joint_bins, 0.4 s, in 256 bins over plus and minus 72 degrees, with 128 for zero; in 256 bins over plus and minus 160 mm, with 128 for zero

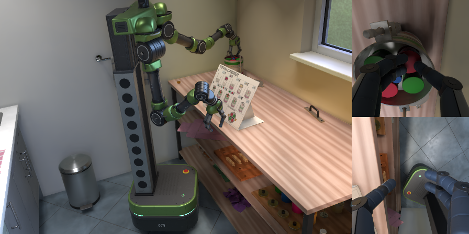R joints 31 -3 134 37 -108 135, 393 -341 900, 0 0 -100, -83 -56 0, 48, tips 0 -33 146, 12 32 146, -12 32 147. L joints 52 53 51 23 -70 144, 556 764 936, 1 2 -100, 96 30 2, 10, tips 0 14 145, 12 -12 146, -12 -13 146. Torso joints 560. Base. Camera 419 -1885 1762, -13 88 -45, 99 10 -9

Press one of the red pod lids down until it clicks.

128 128 128 128 128 128 98 128 128 128 128 128 128 128 128 128 128 128 131 128 125 129 21 128 128 128 128 128 129 128 127 129 128 128 128 128
